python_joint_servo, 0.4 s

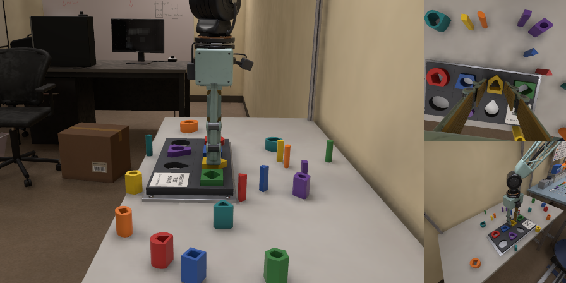R joints -17 35 102 0 43 50, 761 227 64, 0 0 -100, -54 -84 0, 55. Torso joints 30. Base. Camera 246 -591 378, 51 81 -29, 85 -53 1
arm.servo_j([-0.300, 0.610, 1.778, 0.003, 0.749, 0.870])
arm.gripper.move(0.055)
torso.move(0.030)
base.move(0.000, 0.000, 0.000)

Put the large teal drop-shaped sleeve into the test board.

arm.servo_j([-0.301, 0.668, 1.550, 0.003, 0.927, 1.168])
arm.gripper.move(0.071)
